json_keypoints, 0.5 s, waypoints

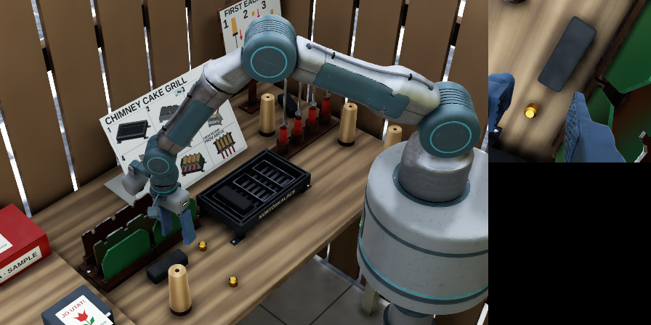R 620 196 108, 0 0 -100, 98 -19 0, 56. Base. Camera -3 1202 1325, 29 -70 -65, -92 -38 0
{"arm": {"points": [619.2, 196.7, 227.8, 582.2, 203.3, 107.6, 657.0, 189.0, 107.9]}, "base": [0.0, 0.0, 0.000]}

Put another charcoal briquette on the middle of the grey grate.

{"arm": {"points": [632.4, 227.6, 190.6, 598.4, 243.1, 70.4, 667.3, 210.6, 70.9]}, "base": [0.1, 0.0, 0.000]}
